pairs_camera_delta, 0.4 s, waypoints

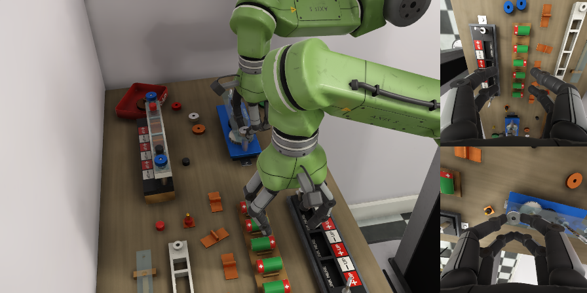R 71 -43 949, 3 75 66, -41 -59 69, 17, tips 18 -16 146, 18 17 146, -18 5 145, -18 -4 145. L 103 108 681, 3 75 66, -98 14 -11, 55, tips 18 36 146, 18 -36 146, -18 -36 147, -18 36 146. Base. Camera 683, -3 -75 -66

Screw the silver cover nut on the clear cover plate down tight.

R: position x=+2 y=+5 z=-6 rotation rx=+0.8 ry=+17.5 rz=+15.1 grip=-15 thumb thumb_x=+0 thumb_y=+24 thumb_z=-11 index index_x=+0 index_y=-34 index_z=-18 middle middle_x=+0 middle_y=-31 middle_z=-21 ring ring_x=+0 ring_y=+31 ring_z=-21 | L: position x=+0 y=+1 z=+0 rotation rx=+0.2 ry=-0.2 rz=-0.4 grip=-1 thumb thumb_x=+0 thumb_y=+0 thumb_z=+0 middle middle_x=+0 middle_y=+0 middle_z=+0 | base forward=-1 left=+0 turn_left=+0.0
